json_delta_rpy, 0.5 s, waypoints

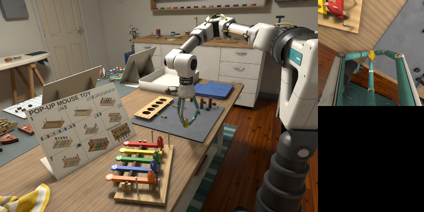R 410 -171 98, 0 0 -100, -22 -98 0, 18, tips 0 -14 197, 15 9 199, -14 8 199. Base. Camera 313 690 612, 23 -87 -44, -97 -23 -4

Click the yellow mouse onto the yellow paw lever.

{"arm": {"position": {"x": 36.6, "y": 72.7, "z": 32.2}, "rotation": {"roll": -0.1, "pitch": 0.1, "yaw": -56.5}, "grip": 0.32, "thumb": {"thumb_x": 0.0, "thumb_y": 35.8, "thumb_z": -16.7}, "index": {"index_x": -48.7, "index_y": -28.3, "index_z": -30.2}, "middle": {"middle_x": 49.0, "middle_y": -29.0, "middle_z": -31.0}}, "base": {"forward": 0.1, "left": 0.0, "turn_left": 0.0}}
